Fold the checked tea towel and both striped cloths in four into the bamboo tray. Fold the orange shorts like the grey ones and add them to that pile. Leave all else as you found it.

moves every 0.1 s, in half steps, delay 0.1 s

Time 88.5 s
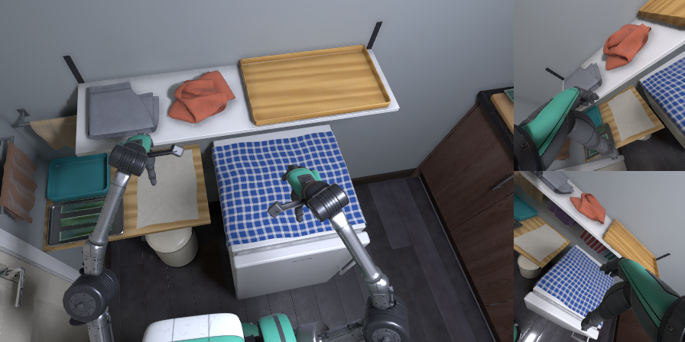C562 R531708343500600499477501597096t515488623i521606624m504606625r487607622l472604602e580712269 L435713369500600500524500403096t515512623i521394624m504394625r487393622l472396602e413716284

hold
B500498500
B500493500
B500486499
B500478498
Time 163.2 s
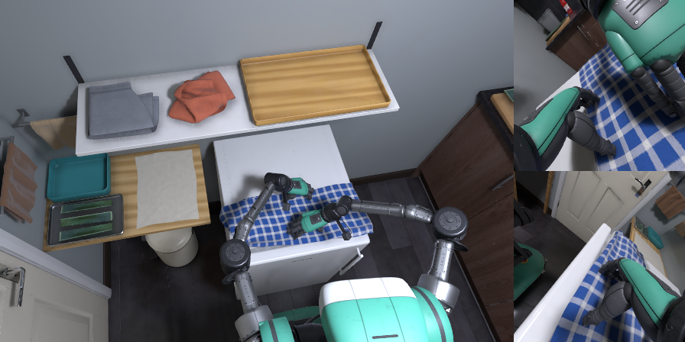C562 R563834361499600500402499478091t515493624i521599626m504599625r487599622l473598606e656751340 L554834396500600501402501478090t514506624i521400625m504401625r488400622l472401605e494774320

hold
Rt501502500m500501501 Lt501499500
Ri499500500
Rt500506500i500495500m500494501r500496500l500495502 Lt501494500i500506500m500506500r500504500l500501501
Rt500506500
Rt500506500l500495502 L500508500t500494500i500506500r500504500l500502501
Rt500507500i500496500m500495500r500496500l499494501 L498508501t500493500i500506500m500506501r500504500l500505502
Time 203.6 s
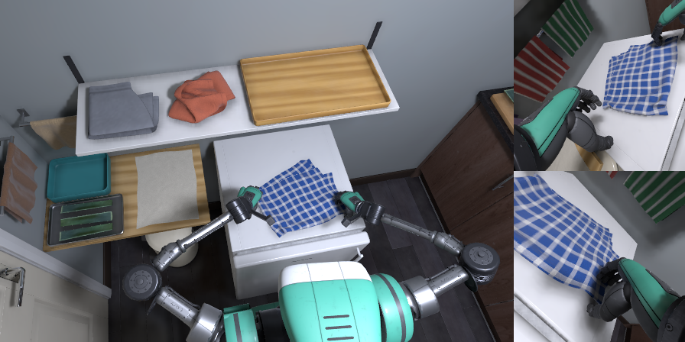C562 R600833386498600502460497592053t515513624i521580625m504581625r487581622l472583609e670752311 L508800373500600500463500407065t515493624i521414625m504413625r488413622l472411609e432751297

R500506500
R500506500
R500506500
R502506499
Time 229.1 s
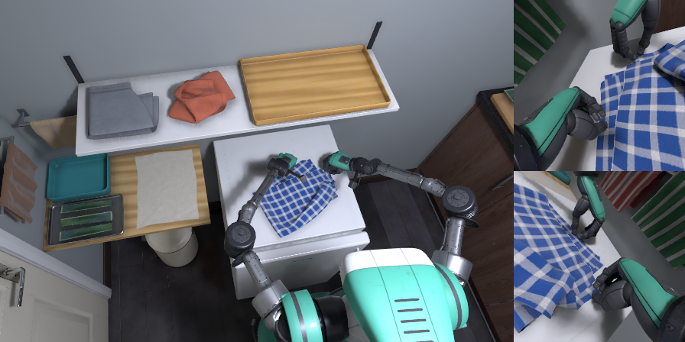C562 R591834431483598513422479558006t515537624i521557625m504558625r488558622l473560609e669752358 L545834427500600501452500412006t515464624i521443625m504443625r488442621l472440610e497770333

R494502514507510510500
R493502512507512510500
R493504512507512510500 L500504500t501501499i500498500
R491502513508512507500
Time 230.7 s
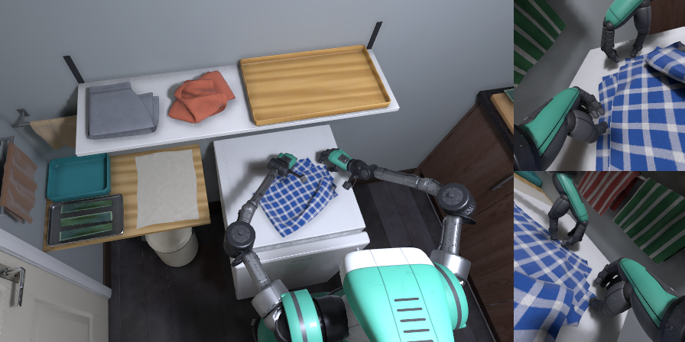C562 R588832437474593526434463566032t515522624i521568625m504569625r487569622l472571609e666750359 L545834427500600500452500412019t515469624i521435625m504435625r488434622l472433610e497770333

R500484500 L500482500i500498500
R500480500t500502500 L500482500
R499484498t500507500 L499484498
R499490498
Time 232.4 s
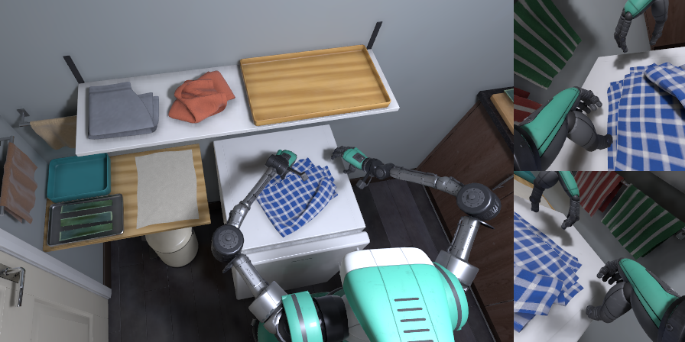C562 R601818430479595524438468571060t515509624i521584625m504584625r487585622l472587609e671731351 L542814419500600500455501411060t515491624i521416626m504416625r487415622l473413609e487760326

R535476467492502493500 L486476462500488500500
R534476466491502491500 L485480460500486500500
R534476464491502491500 L485480456500484500500
R535476461489500492500 L485480454498484501500
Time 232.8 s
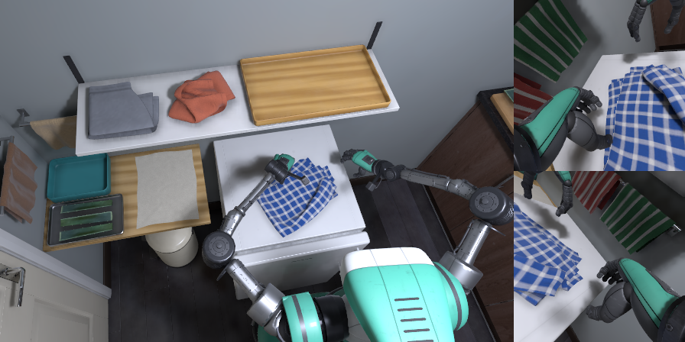C562 R609813423484597520438474574060t515509624i521584625m504584625r487585622l472587609e674723344 L539809412501600500462500407060t515491624i521416626m504416625r487415622l473413609e481757320

R534478459490500494500 L484482452498484501500
R535478458492502493500e523476460 L484484452500484500500e474484464
R535480457491502491500e525480459 L485486450500484500500
R534480455491502491500 L483486446498486501500
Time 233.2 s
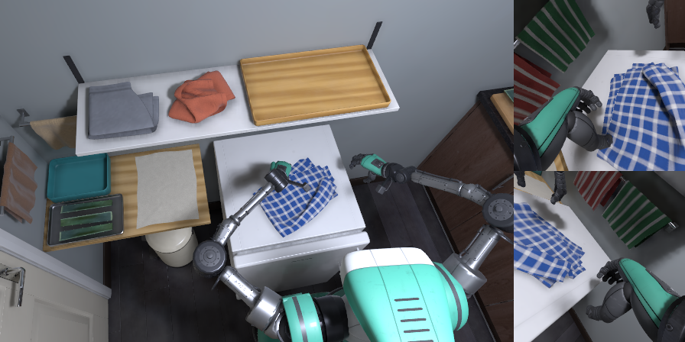C562 R617808414489599513437483576060t515509624i521584625m504584625r487585622l472587609e679715333 L536805401501600501475501403060t515491624i521416626m504416625r487415622l473413609e474753310

R531482454490500494500e533492458 L482488444498486501500
R530482452490500494500e541500456 L481490442500484500500
R529484450489500492500e544506454 L482492440500484500500
R528484449491502491500e543510455 L484492439497484499500
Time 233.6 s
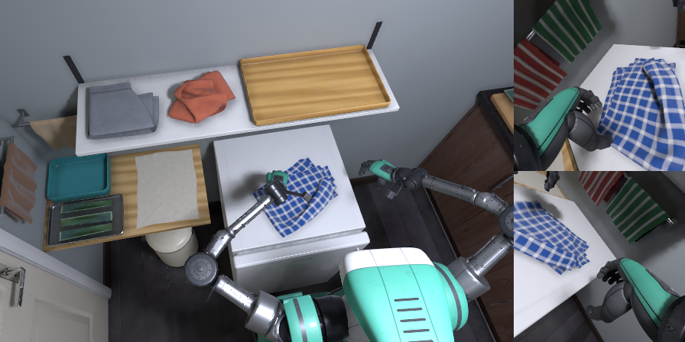C562 R623805405494600507437490577060t515509624i521584625m504584625r487585622l472587609e684714326 L532803390500600500485501401060t515491624i521416626m504416625r487415622l473413609e470753303

R524488453492502493500e540512458 L485494445497486499500
R518490460493500495500e528508466 L486496453498490501500
R514496469496500495500e515502475 L489500463498492501500
R509498478496500497500e507498483 L492500475500494500500
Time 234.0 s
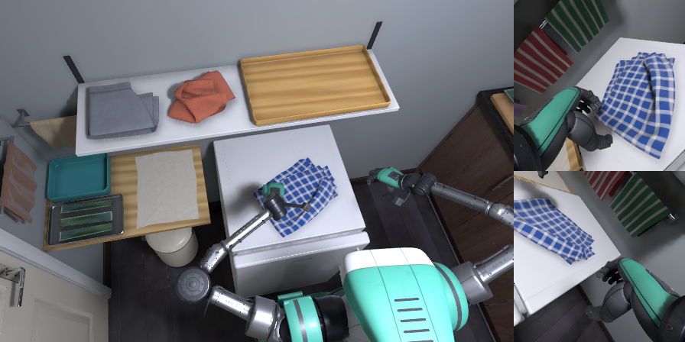C562 R628803395499600502437498578060t515509624i521584625m504584625r487585622l472587609e692716318 L529802378501600500495500400060t515491624i521416626m504416625r487415622l473413609e466754294

R504498489e503498492 L496500487
Re501500497
R500500500
hold
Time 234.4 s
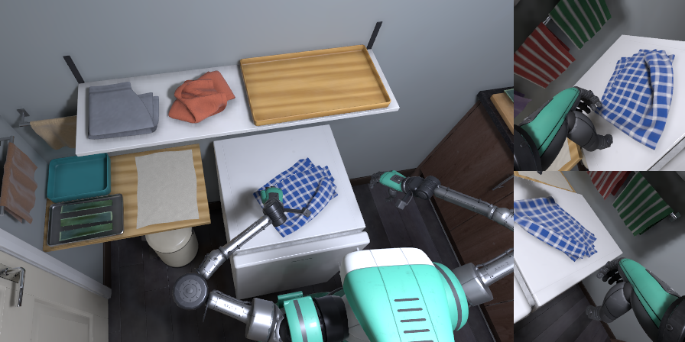C562 R629802391500600501437499578060t515509624i521584625m504584625r487585622l472587609e693716315 L528802375501600500497500400060t515491624i521416626m504416625r487415622l473413609e465754291

hold
L500498500
hold
L500498500
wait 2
R502498499
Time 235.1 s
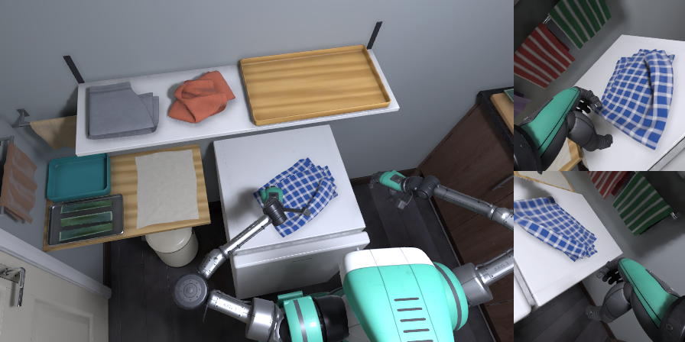C562 R629802392500600500437500578060t515509624i521584625m504584625r487585622l472587609e693716315 L528802375501600500497500400060t515491624i521416626m504416625r487415622l473413609e465754292

R504498500500502500500
R512494503500504500500
R521492507501508502500
R531488509502510504500e522514481
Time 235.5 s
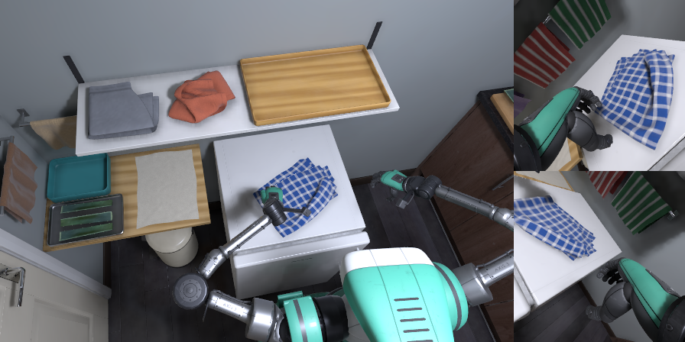C562 R631801392500600500439499579060t515509624i521584625m504584625r487585622l472587609e694716314 L528802375501600500497500400060t515491624i521416626m504416625r487415622l473413609e465754291

R538486510503512505500e530522474 L500498500
R545486510503516507500e532524469
R548488508503518507500e531528467
R548490508503518510500e534534466
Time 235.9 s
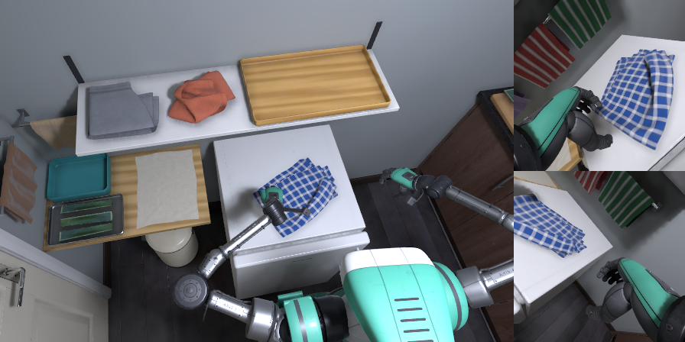C562 R639799394495600503448495585060t515509624i521584625m504584625r487585622l472587609e699720309 L528802375501600500497500400060t515491624i521416626m504416625r487415622l473413609e465754291

R547492506501518511500e535542467
R545496505500518513500e534550470 L500500500
R538504504498516514500e534558475
R529508504497514517500e532564480
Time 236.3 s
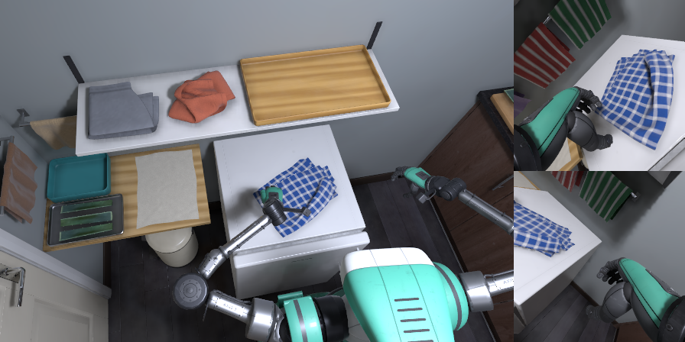C562 R649798396486599504460490591060t515509624i521584625m504584625r487585622l472587609e706729302 L528802375501600500497500400060t515491624i521416626m504416625r487415622l473413609e465754291

R518512505497512517500e528568489
R502518504496508515500e525572497
R487522504494504516500e520574508
R474522506494502514500e512572521
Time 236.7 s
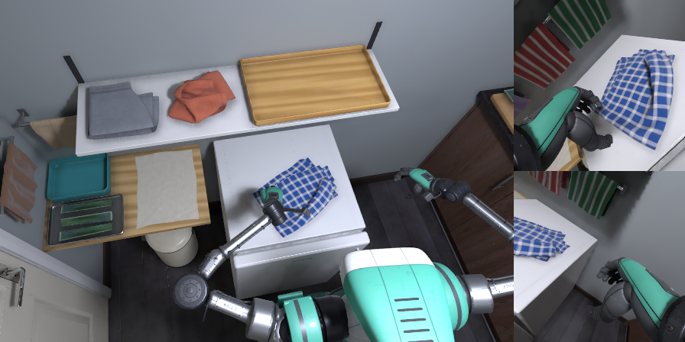C562 R651801396475597503468488594060t515509624i521584625m504584625r487585622l472587609e713743300 L528802375501600500497500400060t515491624i521416626m504416625r487415622l473413609e465754291

R461522508493498512500e509568527
R446518508494494510500e503566539
R437516508496490506500e495554549
R430512507496488502500
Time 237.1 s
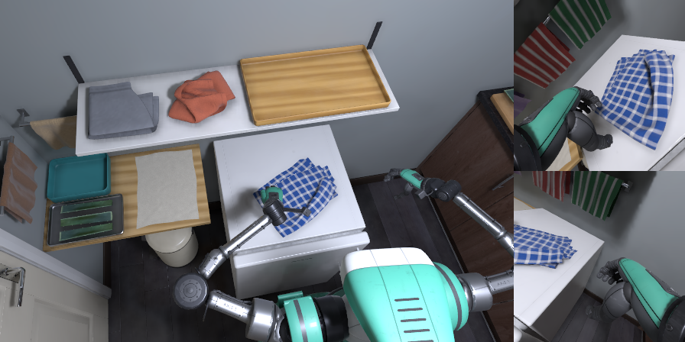C562 R641805398466594498466490594060t515509624i521584625m504584625r487585622l472587609e714757305 L528802375501600500497500400060t515491624i521416626m504416625r487415622l473413609e465754291

R427508506497486499500
R427504506498486496500e480528561
R431502504500486491500e477504562
R435496503503486488500e473492560
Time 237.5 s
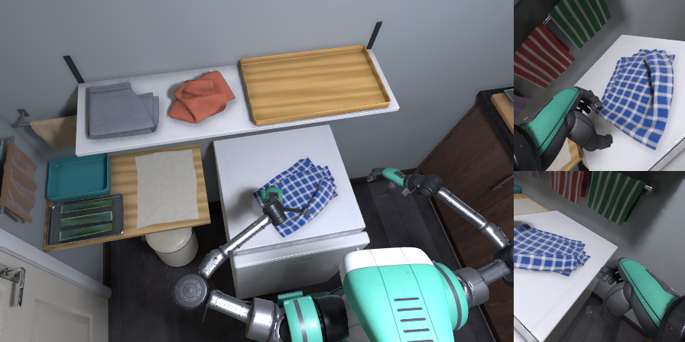C562 R626807399468594492457493590060t515509624i521584625m504584625r487585622l472587609e711766317 L528802375501600500497500400060t515491624i521416626m504416625r487415622l473413609e465754291

R439496503504486485500e471490559
R446494504505486482500e471482554
R460494504507490481500e474476543
R466492503507492483500e475472536
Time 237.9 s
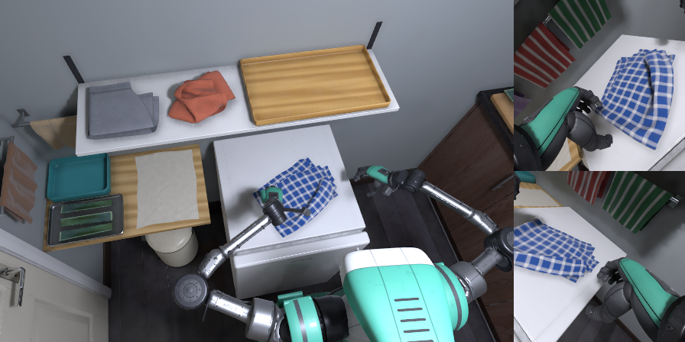C562 R615807400480598492447496585060t515509624i521584625m504584625r487585622l472587609e705763329 L528802375501600500497500400060t515491624i521416626m504416625r487415622l473413609e465754291

R473492504507492483500e477470531
R480494505507494483500e476476529
R487494504506496484500e480478523
R489492505505498487500e485478516
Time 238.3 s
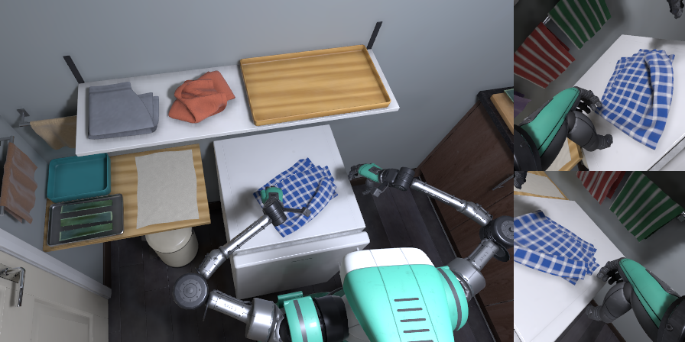C562 R610806401493600496443499582060t515509624i521584625m504584625r487585622l472587609e700758336 L528802375501600500497500400060t515491624i521416626m504416625r487415622l473413609e465754292

R494492505506498490500e489478510
R497496504505498493500
hold
hold
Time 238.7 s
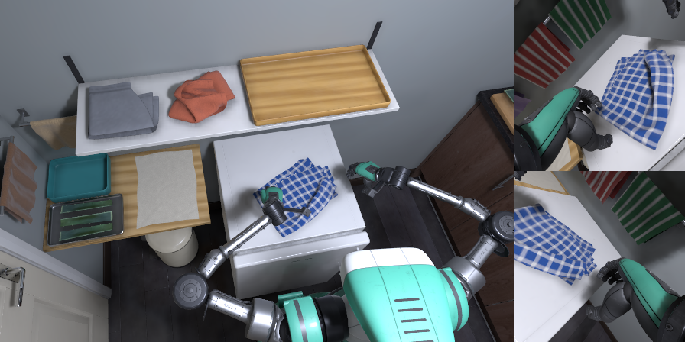C562 R609804402499600500442500581060t515509624i521584625m504584625r487585622l472587609e697754339 L528802375501600500497500400060t515491624i521416626m504416625r487415622l473413609e465754291

hold
hold
R495502498t500504500i500497500m500498500r500498500l500497500 L503500496500496500500t500497500i500502500m500502500r500502500l500503500
R488506497500498500500t500505500i500498500m500499500r500496500l500496500 L508504494500492500500t500495500m500501500r500504500l500504500
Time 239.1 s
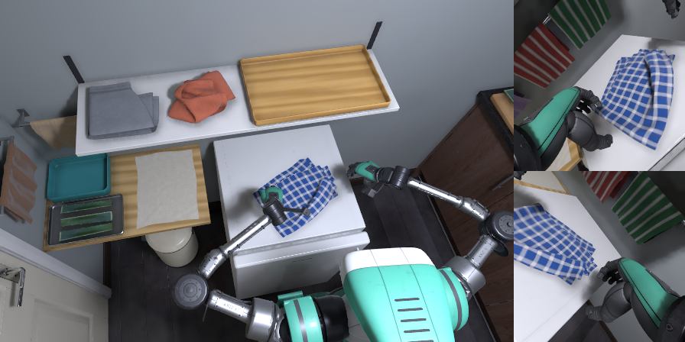C562 R609805402499600500442500581060t515509624i521584625m504584625r487585622l472587609e697754339 L528802375501600500498500400060t515491624i521416626m504416625r487415622l473413609e465754291

R480510496502496499500t500514499i500494500m500497499 L514510491500490500500t501484499i500507500m500504500
R477514498502494499500t500502500i500499500m500499500 L516514488501486502500t500498500i500501500m500501500
R470520497501494502500t500509500i500494500m500496500 L519518484503482501500t500489498i500507499m500505499
R467522496501492502500t500494500i500501500m500498500 L523522482503480501500t499506500i500499500m500501500
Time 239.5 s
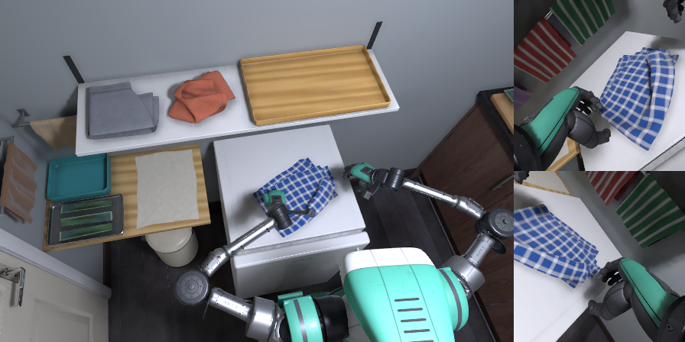C562 R605807402500600501439499579048t515518624i521580625m504582625r487581622l472583609e695754341 L531804373500600501507501400047t515482624i521420626m504419625r488419622l473417609e465754293

R467526496503492501500t500495500m500499500 L523526482503478501500
R469526495504492503500 L523528484503476501500
R471528496504492503500e485502514 L522530485503476501500
R474530497501492502500 L522532485503478501500
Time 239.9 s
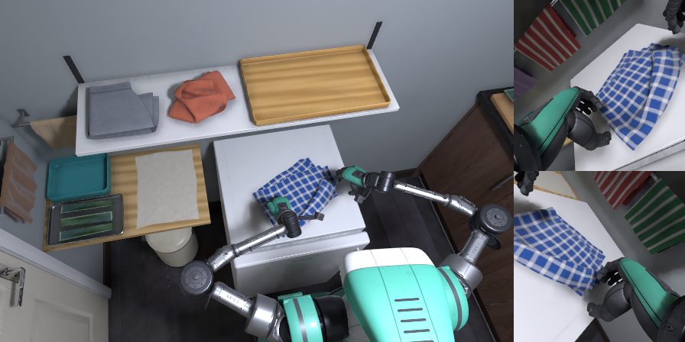C562 R598813401498600502435497576052t515514624i521580625m504580625r487581622l472583609e692756345 L535810370500600503523503403051t515486624i521420626m504420625r488419622l473417609e467755299

R475530499501492502500 L520534486501478502500
R478532500504492503500 L518536487501478502500e519504540
R482532500503494501500 L516536488502480499500e525506537
R484534499501496502500 L516538488502482499500e524510535
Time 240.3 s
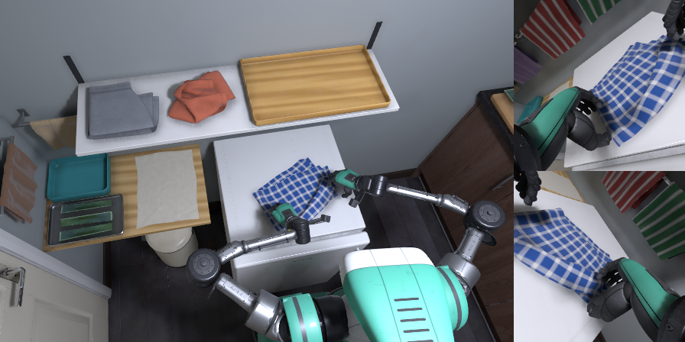C562 R593819401497600504431495572052t515513624i521580625m504580625r487581622l472583609e689757348 L539817367498600504538504408051t515486624i521420626m504420625r488419622l473417609e471756307

R485534501500496500500 L514540489500486500500
R487538500500496500500 L514544491500488500500
R489534501 L510540493500490500500
R491530500500498500500 L508536494500492500500
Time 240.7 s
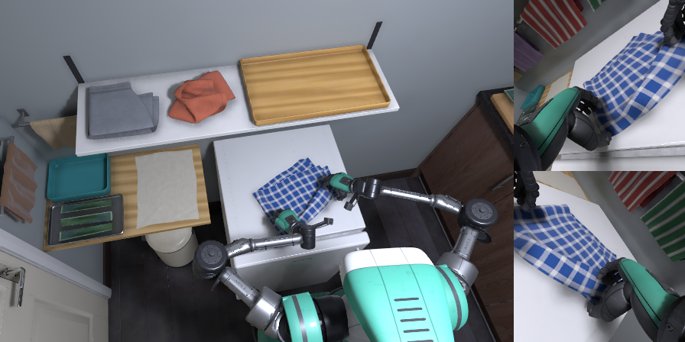C562 R590827401497600503429495570052t515513624i521580625m504580625r487581622l472583609e686760350 L542826365498600504548505412051t515486624i521420626m504420625r488419622l473417609e476759314

R494520501500498500500 L506528495
R498514501 L505520496500498500500
R500508500 L502510499500498500500
hold
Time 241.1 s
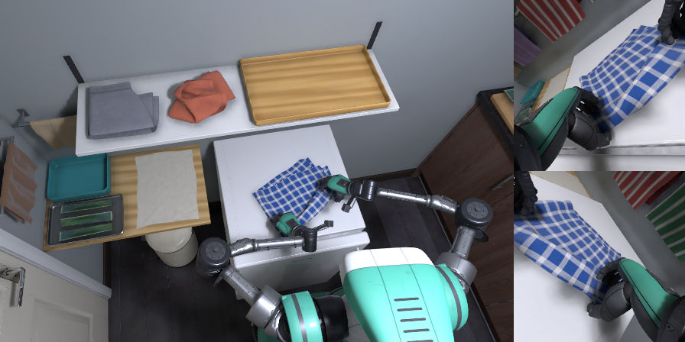C562 R589832401497600503428495569052t515513624i521580625m504580625r487581622l472583609e684762352 L543832364498600504551505414051t515486624i521420626m504420625r488419622l473417609e478763317

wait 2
R500500500 L500500500
R500504500 L500502500
R500506500 L500506500
R500506500 L500506500
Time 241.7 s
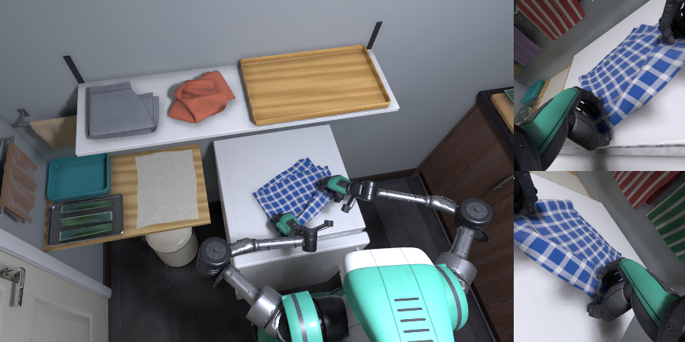C562 R588832401497600503428495569052t515513624i521580625m504580625r487581622l472583609e684762352 L543832364498600504551505414051t515486624i521420626m504420625r488419622l473417609e478763317

R500506500 L500506500
R500506500 L500506500
R500504500
hold
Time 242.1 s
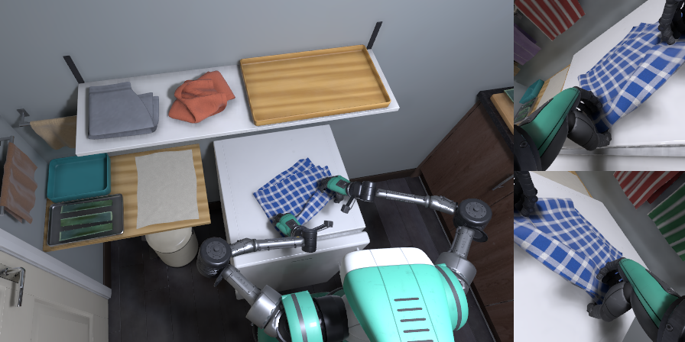C562 R588833401497600503428495569052t515513624i521580625m504580625r487581622l472583609e684763352 L543833364498600504551505414051t515486624i521420626m504420625r488419622l473417609e478764317

hold
R500502500i501500500 L500502500
R500504500 L500504500
R500504500 L500506500
R500504500 L500506500
Rm500500501 L499508498
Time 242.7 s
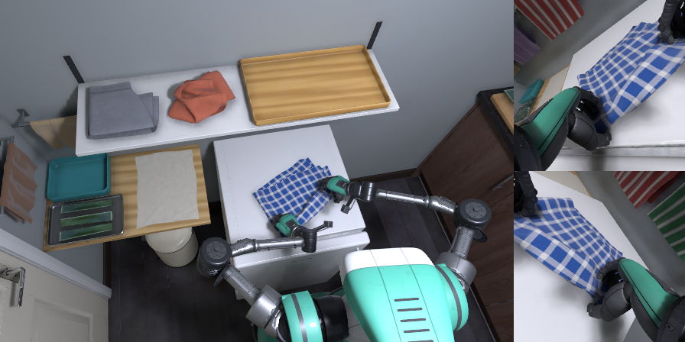C562 R588834401497600504428495569052t515513624i521580625m504580625r487581622l472583609e684763352 L543834364498600504551505414051t514486624i521420626m504420625r488419622l473417609e478764317

R500506500 Lt501501501
hold
Ri500500501 L500506500
hold
Lt501502500
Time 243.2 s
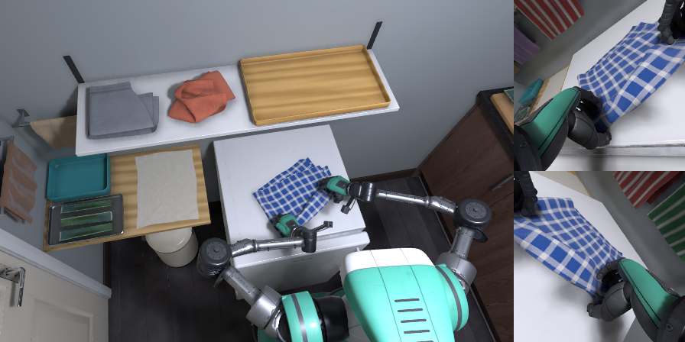C562 R588834401496600504428495569052t515513624i521580626m504580625r487581622l472583609e684763352 L543834364498600504551505414051t514486625i521420626m504420625r488419622l473417609e478764317

Ri500501500
Lt501503500
hold
Rt500505500i500495499m500495500r500495500l500495500 Lt501496500i500505500m500505500r500505500l500505500
hold
Ri500495500m500495500r500495500l500495500 Li500505500m500505500r500505500l500505500
Rt500504500i500496500m500495500r500494500l500495500 Lt501495500i500505500m500505500r500505500l500505500
Ri500496500m500495500r500494500l500495500 Li500506500m500505500r500505500l500505500
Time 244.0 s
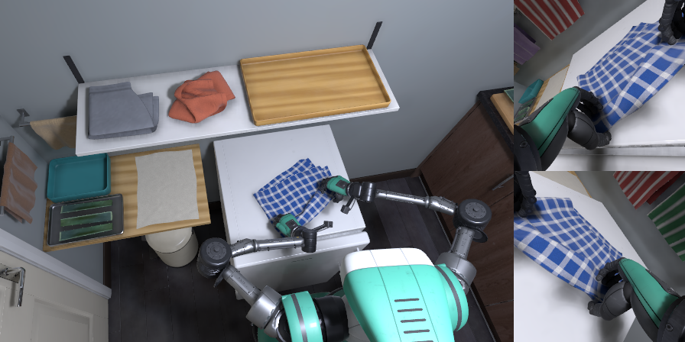C562 R588834401496600504428494569044t515517624i521576625m504576625r487576622l472578609e684763352 L543834364498600504551505414046t514485624i521424626m504424625r488424622l473422609e478764317

Rt500503500i500495500r500494500l500495500 Li500506500m500505500r500505500l500505500
Rt500503500i500495500m500496500r500494500l500495500 L498504501t500495500i500506500m500505500r500505500l500505500
Rt500503500i500495500m500496500r500494500l500495500 Lt500495500i500506500m500505500r500505500l500505500
R502508499t500503500i500495500m500496500r500494500l500495500 L499506498t500495500i500507500m500505500r500505500l500505500
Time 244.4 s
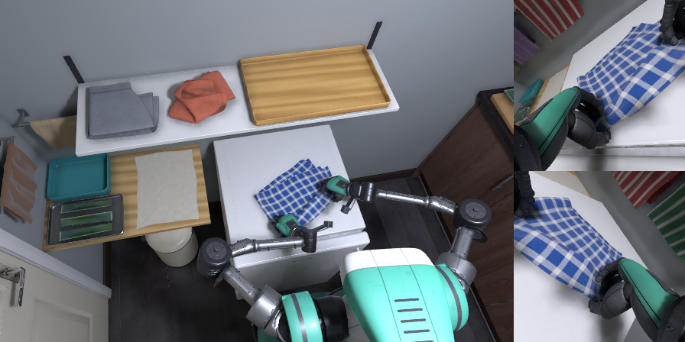C562 R588834401496600504428495569036t515521624i521572625m504572625r487569622l472572609e684763352 L543834364498600504551505414038t515483624i521430626m504429625r488430622l472428609e478764317

Rt500504500i500495500m500496500r500494500l500495500 Lt500494500i500507500m500505500r500505500l500505500
Ri500495500m500496501r500494500l500495500 Lt500494500i500507499m500505500r500505500l500505500
R502506499t500504501i500494500m500496501r500494500l500495500 Lt500494500i500508499m500505500r500505500l500505500
Rt500504500i500494499m500496500r500494500l500495500 L500508500t500493500i500508499m500505500r500505500l500505500
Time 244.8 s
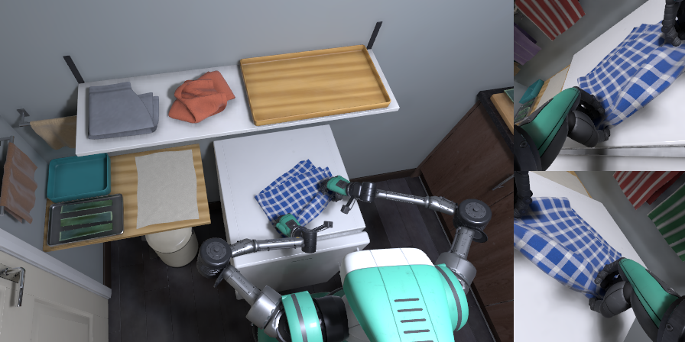C562 R588834401496600504428494569029t515524624i521568626m504568625r487561622l472565609e684763352 L543834364498600505551505414028t515478625i521435626m504435625r488436622l472434609e478764317

R502508499t499505500i500493500m500495500r500494499l500495500 Lm500505500r500505500l500505500
Rt499506500i500494500m500495500r500494499l501495500 Lt500492499i500507499m500505500r500505500l500505500
Rt500506500i500494500m500495500r500494500l501495500 L499506498t501491499i500507499m500505500r500506500l500505500
Rt500507500i500492499m500495500r500495500l500495500 Lm500505500r500506500l500505500
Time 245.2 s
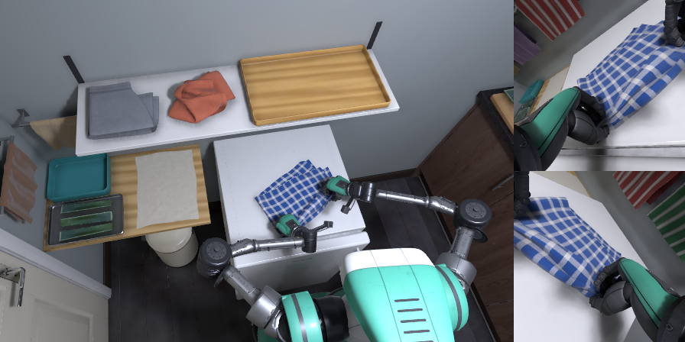C562 R588834401496600504428494569020t515528625i521563626m504563625r487554621l472559609e684763352 L543834364498600505551505414019t514475625i522441626m504441625r488442622l472441609e478764317

Rt500508499i500497499m500495500r500495500l500495500 Lt500497499i499507499m500505500r500506500l500505500
Rt499508499m500495500l500495500 Lm500505500r500506499l501505500
Rt499507499m500495500l500495500 L499508498i499507499m500505500r500506499l501505500
Rt499506499m500499500l500496500 L499508498i500507499m500506500l500504500
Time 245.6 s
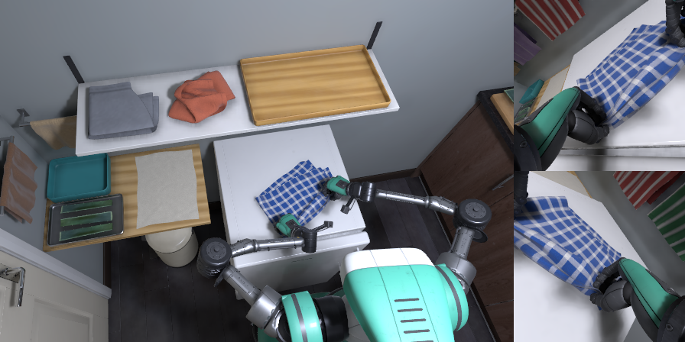C562 R588834401496600504428495569010t516533625i521559625m504558626r487548622l472553609e684763352 L543834364498600505551505414013t515474625i521446626m504445626r488449622l472447609e478764317

R503506501t499507498i500497499m500499499r500504500l500502500 Lm500501500
Rt500512497i499494499m500497499 Lt500490499i500504499m500502499l500501500
Rt500513496i499493498m500496499 L499506498t501485497i499504498m500503498
R501506502 L499506498t501483496i499504498m500504498
